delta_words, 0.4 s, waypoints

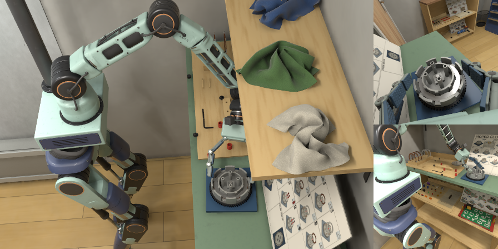R 29 1177 737, -21 49 -85, -97 -1 23, 120. Base. Camera 2109, -7 77 63, 100 9 0

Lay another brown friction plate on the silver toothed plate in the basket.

R left 6 up 23 away 13 tipaway 1 tipright 3
